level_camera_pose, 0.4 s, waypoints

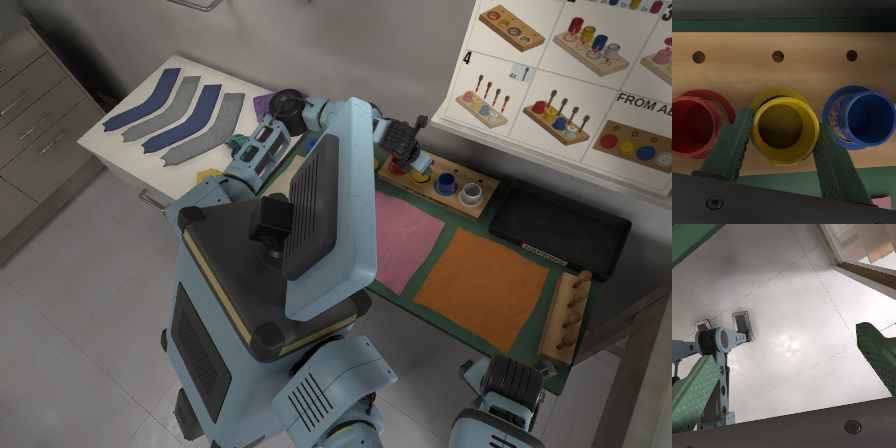R 165 878 98, 0 100 0, 59 0 -81, 110. L 106 932 717, 32 90 28, 66 0 -75, 47. Base. Camera 1813, -13 85 50, 99 15 0
R541720274500600500559500419110 L526733429532590528566500425047 B500500500

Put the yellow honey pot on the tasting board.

L527734430532590529566501425042
